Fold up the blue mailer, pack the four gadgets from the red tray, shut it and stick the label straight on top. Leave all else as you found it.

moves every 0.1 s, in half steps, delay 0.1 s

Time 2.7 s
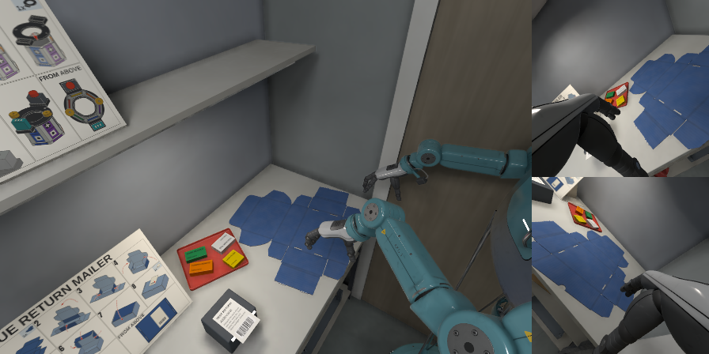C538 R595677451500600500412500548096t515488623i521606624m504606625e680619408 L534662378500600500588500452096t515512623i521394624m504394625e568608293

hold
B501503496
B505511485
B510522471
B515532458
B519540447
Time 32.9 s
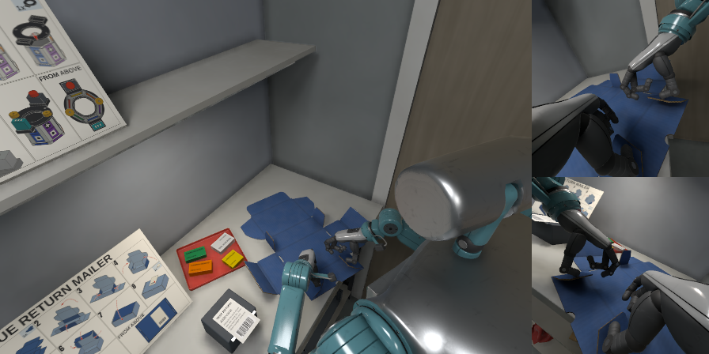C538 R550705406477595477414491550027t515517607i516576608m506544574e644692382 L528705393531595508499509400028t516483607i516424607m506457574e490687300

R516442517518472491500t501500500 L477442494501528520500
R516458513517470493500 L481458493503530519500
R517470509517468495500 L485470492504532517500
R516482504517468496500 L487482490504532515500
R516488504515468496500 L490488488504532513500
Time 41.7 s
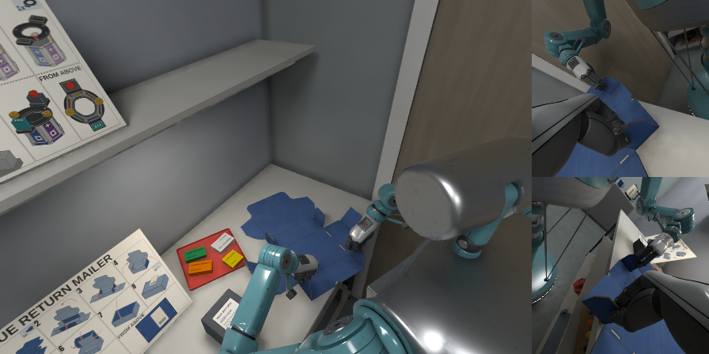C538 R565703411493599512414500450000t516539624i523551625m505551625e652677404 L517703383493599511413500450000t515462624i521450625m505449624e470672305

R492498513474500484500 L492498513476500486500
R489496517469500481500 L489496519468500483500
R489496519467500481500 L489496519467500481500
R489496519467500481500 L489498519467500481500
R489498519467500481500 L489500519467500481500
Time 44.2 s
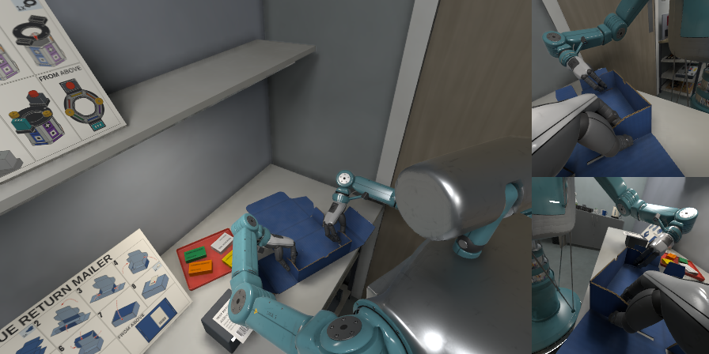C538 R555711428523589461414500449001t516537624i520553626m503553626e617666418 L507711400522589461413500450001t517464624i522449626m504448625e481664340

Rt500498500i499502500m500503500 Lt499502500i500498500m500497500
Rt500494500i499511501m500508500 Lt499506500i499492500m500492500
Rt499488500i501513500m500512500 Lt499511500i499484501m500488500
Ri501513500m500512500 Lt499510500m500488500
Rt499493500 Lt499506500i500490499m500491500
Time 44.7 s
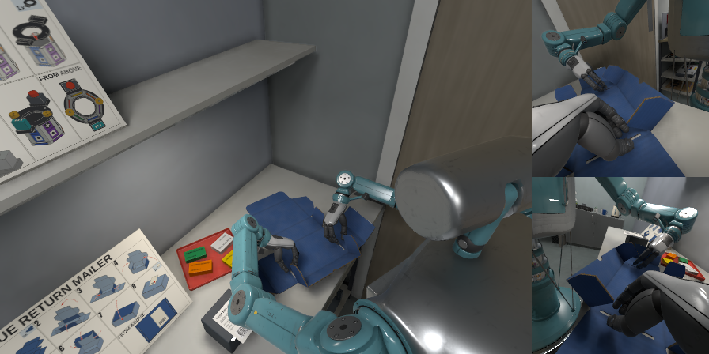C538 R555711428523590462414500450022t515528624i520565626m503564625e618666418 L507711400522590461413500450022t516473624i521435626m504436625e481664340

Ri501504500m501504500
Li500499499
R499500504502500502500 L497500504502500500500
R492496515507500505500 L492496515508500503500
R484490528513500508500 L486490528513500508500
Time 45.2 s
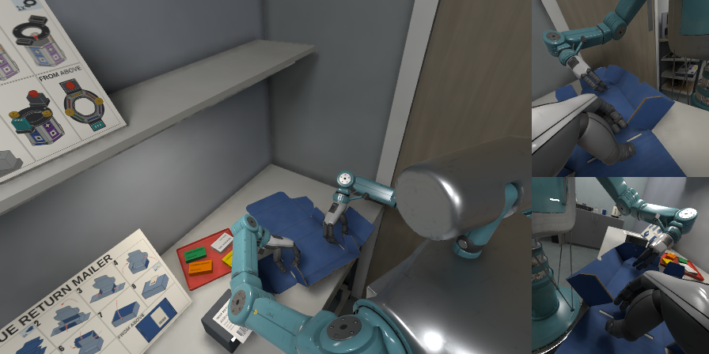C538 R554711429521591464414500450029t515525624i521569626m504568625e618666418 L506711401521591463413500450029t515475624i521432625m504432625e481663340

R478486537517500509500 L480486537517500511500
R478486541519500511500 L476484541519500511500
R477486543521500511500 L475486543519500511500
R476486541519500511500 L477484543519500511500
R476484541519500511500 L477486543519500511500
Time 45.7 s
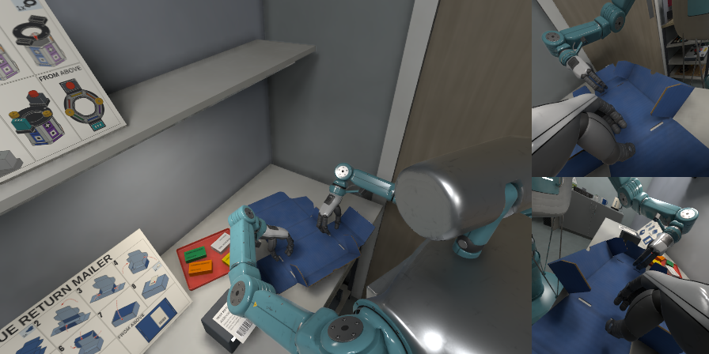C538 R548707441512597479414500450029t515525624i521569626m504568625e614661420 L500707413512597478413500450029t515475624i521432625m504432625e481659344

R476486541519500511500 L475486543521500511500
R477486543521500511500 L475486543521500511500
R478486541521502511500 L478484541519500511500
R478486537519500511500 L480488537517500511500
R483490532515500508500 L481490531515500508500
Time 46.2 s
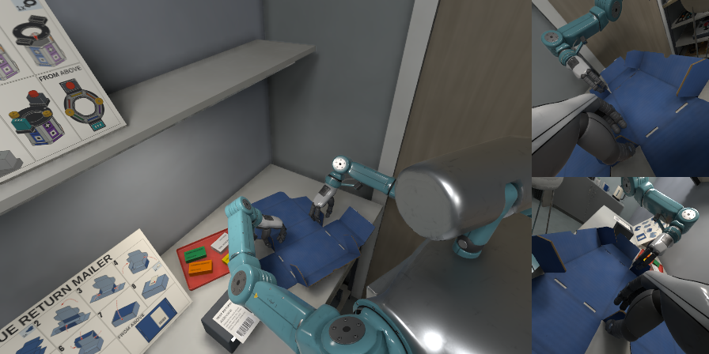C538 R541704452503600496413501450029t515525624i521569626m504568625e611657422 L493704424502600495413500450029t515475624i521432625m504432625e482654348

R489494519 L489494519509500505500
hold
hold
hold
Rt500503500i500496500m500496500 Lt500497500i500503500m500503500
Rt500505500i500494500m500495500 Lt500495500i500505500m500504500
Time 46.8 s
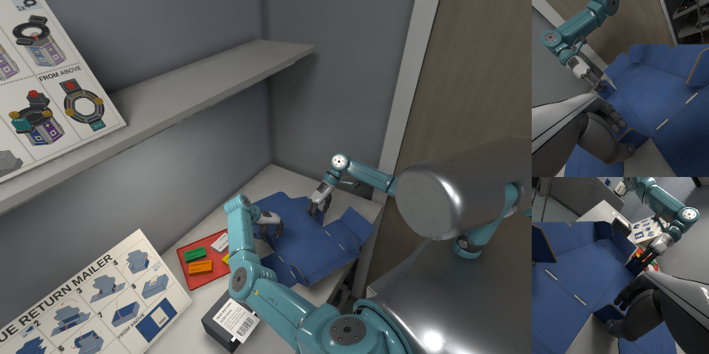C538 R540703455501600500413501450029t515525624i521568626m504568625e610656422 L492703427500600500413499450029t515475624i521432625m504432625e482653349

Ri500494500m500495500 Lm500504500
Rt500504500i500494500m500495500 Lt500496500i500505500m500504500
Rt500504500i500494500m500495500 Lt500497500i500505500m500504500
Ri500494500m500495500 Lt500497500i500505500m500504500
Rt500503501i500494500m500494500 Lt500497500i500505500m500505500
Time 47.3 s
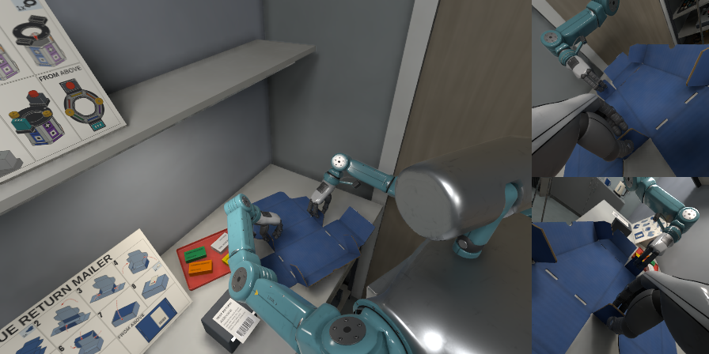C538 R540703455501600500413501450014t515531624i521559626m504561626e610656422 L492703427500600500413499450016t515469624i521439625m504438625e482653349

Rt500504501i500493500m500494500 Lt500496500i500505500m500505500
Rt500504500i500493500m500494500 Li500505500m500505500
Rt500506499m500494499 Lt500496500i500505500m500505500
Rt500507499 Lt500496500i500505500m500505500
Rt500502500i500496499m500499500 Lt500496500i500504500m500505500
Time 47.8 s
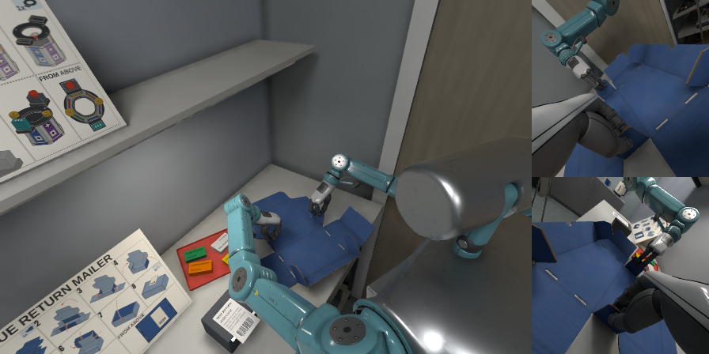C538 R540703455501600500413501450001t515536625i521551626m504552625e610656422 L492703427500600499413499450004t515465624i521446626m504445625e482653349

Rt501512496i499491497m500497499 Lt500496500m500504500
Rt502522491i498484493m500494496 Lt500494498i500505498m500501499
Rt503528487i498480491m500492495 Lt502484494i499511495m501503497
Rt503526488 Lt503475489i498517492m501507496
Rt503527488i496480490m501491496 Lt503475488i498517491m501507496
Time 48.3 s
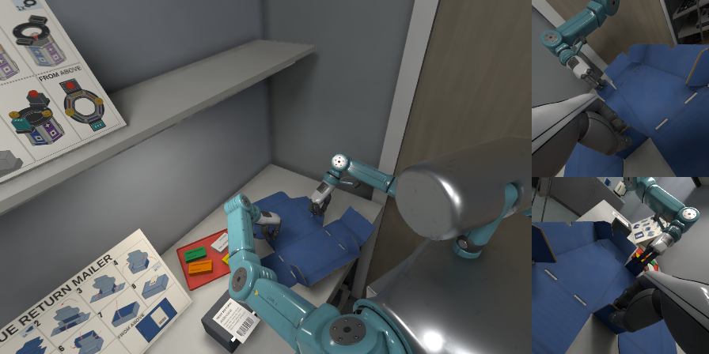C538 R540703455501600500413501450000t515538624i522550626m504551625e610656422 L492703427500600499413499450000t516462624i522449626m504448624e482653349

Lt503475489i498519491m500508496
hold
hold
hold
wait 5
R500500500504500503500 L500500500502500500500
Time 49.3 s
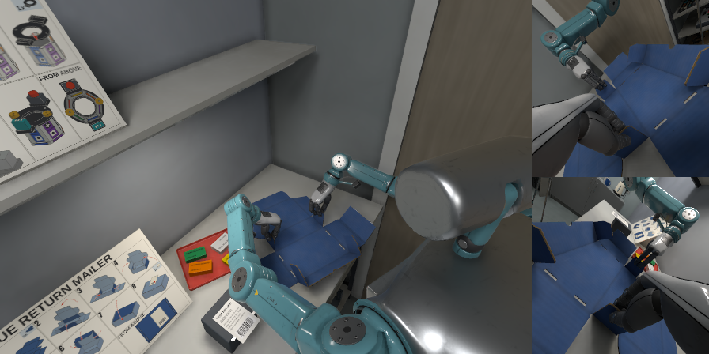C538 R540703455501600500413500450000t515538624i522549625m505550625e610656422 L492703427500600499413500450000t515461624i519449625m504448624e482653349

R503500494513500508500 L503500492513500508500
R508498487524500514500 L506498485524498514500
R511498481530500517500 L509498479530498517500
R509498481531498519500 L509498481531500519500
R509500481531498519500e567530484 L509500481533500519500e474528433
